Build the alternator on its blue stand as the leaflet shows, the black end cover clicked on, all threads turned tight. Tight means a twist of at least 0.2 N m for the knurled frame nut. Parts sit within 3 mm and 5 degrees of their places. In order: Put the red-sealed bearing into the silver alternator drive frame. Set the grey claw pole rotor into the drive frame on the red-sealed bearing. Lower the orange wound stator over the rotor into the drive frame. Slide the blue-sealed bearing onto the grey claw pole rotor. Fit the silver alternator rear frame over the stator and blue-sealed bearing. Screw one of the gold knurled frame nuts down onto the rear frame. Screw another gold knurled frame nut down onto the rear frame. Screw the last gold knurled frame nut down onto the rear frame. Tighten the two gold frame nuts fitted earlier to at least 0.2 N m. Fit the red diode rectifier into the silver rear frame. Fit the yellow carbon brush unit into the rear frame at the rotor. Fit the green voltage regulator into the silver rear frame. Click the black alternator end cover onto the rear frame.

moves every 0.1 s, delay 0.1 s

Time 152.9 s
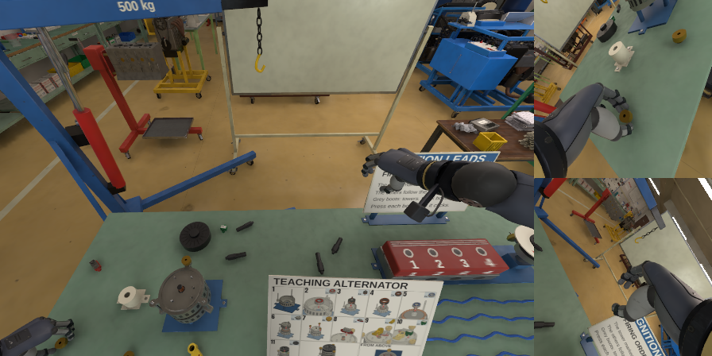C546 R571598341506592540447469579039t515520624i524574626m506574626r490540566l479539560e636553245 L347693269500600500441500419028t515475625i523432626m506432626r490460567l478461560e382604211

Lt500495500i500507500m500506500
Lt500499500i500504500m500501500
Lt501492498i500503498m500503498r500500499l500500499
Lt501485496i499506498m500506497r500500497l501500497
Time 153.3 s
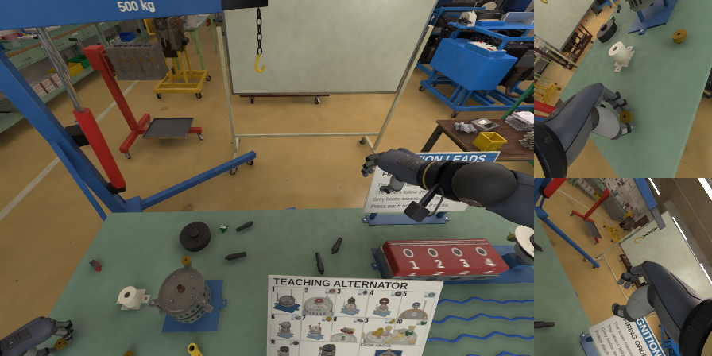C546 R571598341506592540447469579039t515520624i524574626m506574626r490540566l479539560e636553245 L347693269500600500441500419022t515474625i524437626m506436626r490460567l478461560e382604211

Lt502480494i499508497m499508496
L500494500t502482494r500500497l501499497
L500483500t502482495i498510497m499510497r500500497l501500497
L500476500r500500497l500500498
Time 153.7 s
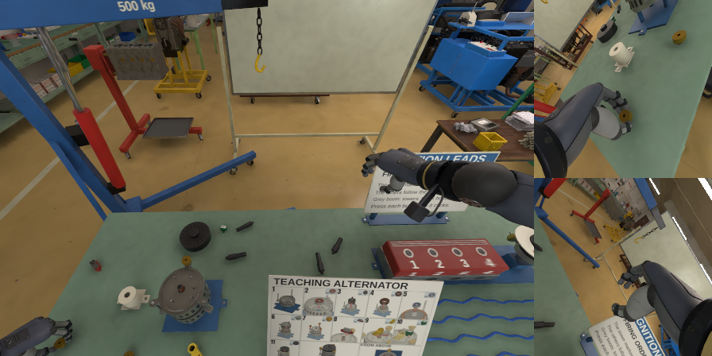C546 R571598341506592540447469579039t515520624i524574626m506574626r490540566l479539560e636553245 L347692269500600500441500419019t515471624i524437626m506437625r490460563l479460556e382604210

L500477500r500500497l500500498
L500484500
L500492500499500500500r500499497l500499498
hold
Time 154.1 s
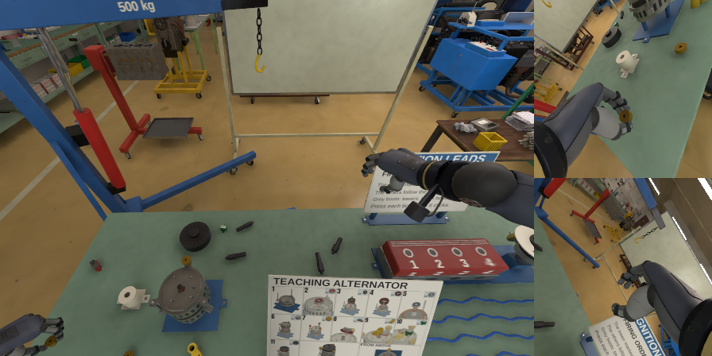C546 R571598341506592540447469579039t515520624i524574626m506574626r490540566l479539560e636553246 L347684269500600500441500419019t515472624i524438626m505438626r490460560l479460554e380600205

L500500500500500500500
Lr500499498l500499498
L505497501501501502500
L514493503503504506500e503493482
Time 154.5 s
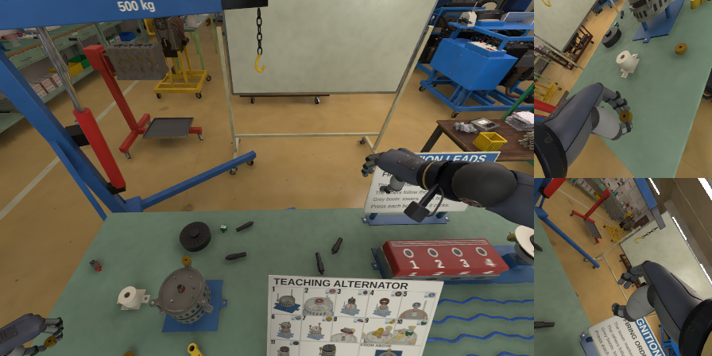C546 R571598341506592540447469579039t515520624i524574626m506574626r490540566l479539560e636553245 L347683269500600500441500419019t515472624i524438626m505438626r490459557l478459552e380599204

L525488504504506510500r499499499
L533483505505508512500
L539479507507509513500
L544477509507510513500
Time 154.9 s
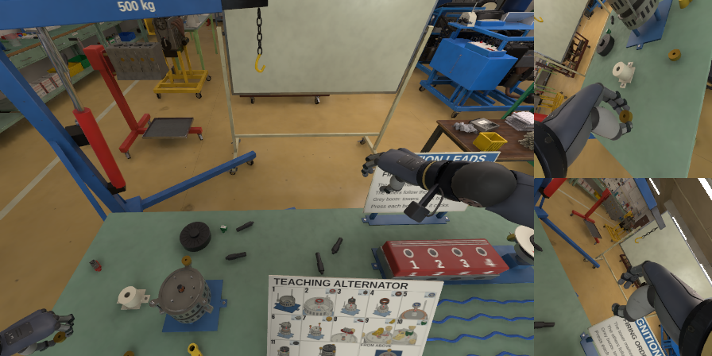C546 R571598341506592540447469579039t515520624i524574626m506574626r490540566l479539560e636553245 L358678271485599507434495425019t515472624i524438626m505438626r490458556l478458551e383595194

L547476510506512510500
L548474511504513506500e508493485
L548474511502512502500e508500491
L547474511501512500500e503500497
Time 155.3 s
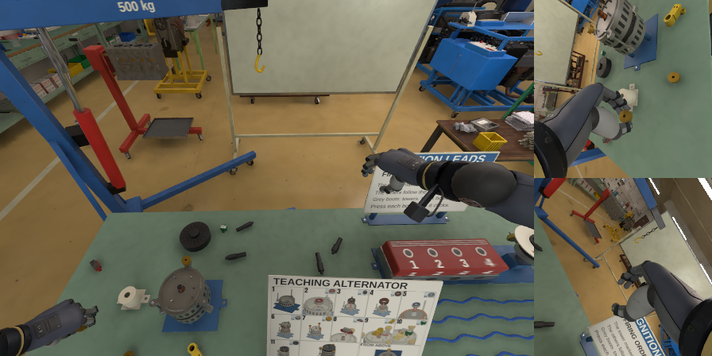C546 R571598341506592540447469579039t515520624i524574626m506574626r490540566l479539560e636554245 L377667276474595518423491437019t515472624i524438626m505438626r490458556l478458551e387591184

L547474511499513498500
L547474511498513496500
L546474512496513494500
L545474513493512493500
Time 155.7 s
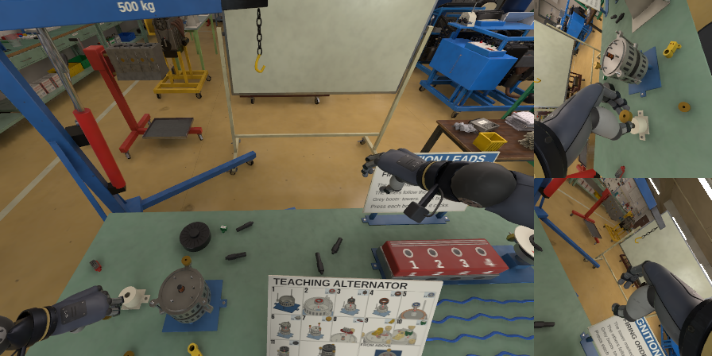C546 R571598341506592540447469579039t515520624i524574626m506574626r490540566l479539560e636553245 L397656280481596520413493452019t515472624i524438626m505438626r490458556l478458551e385590185

L543475513490511491500
L540477513488511490500
L533483511488509491500
L525492508490507493500
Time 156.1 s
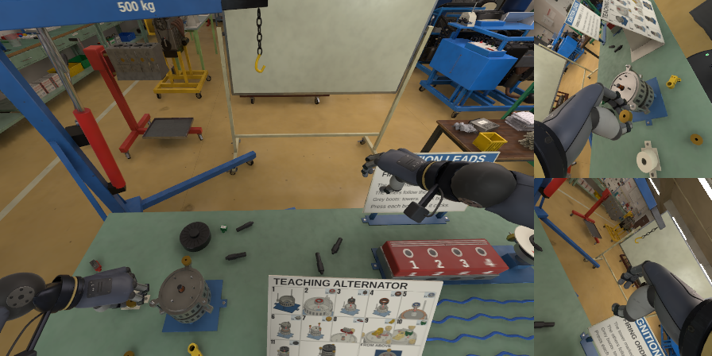C546 R571598341506592540447469579039t515520624i524574626m506574626r490540566l479539560e636553245 L416646285495600508405498468019t515472624i524438626m505438626r490458556l478458551e375588199

L516501504493504495500
L507508502
L502510500
hold
